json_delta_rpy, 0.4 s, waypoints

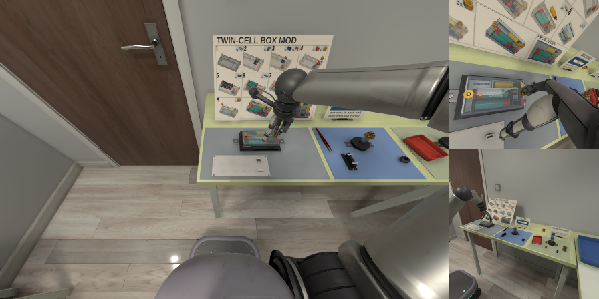R 458 -156 72, -23 24 -94, 66 -67 -33, 80, tips 13 -7 104, 20 85 105, 6 86 105, -8 34 55. Base. Camera 122 0 457, 58 1 -82, 1 -100 0

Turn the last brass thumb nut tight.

{"arm": {"position": {"x": 37.9, "y": 8.4, "z": -4.0}, "rotation": {"roll": 0.0, "pitch": 0.8, "yaw": -61.7}, "thumb": {"thumb_x": 0.0, "thumb_y": -0.1, "thumb_z": 0.6}, "middle": {"middle_x": -0.4, "middle_y": -0.6, "middle_z": 0.9}, "ring": {"ring_x": 0.0, "ring_y": -0.5, "ring_z": -0.5}}}
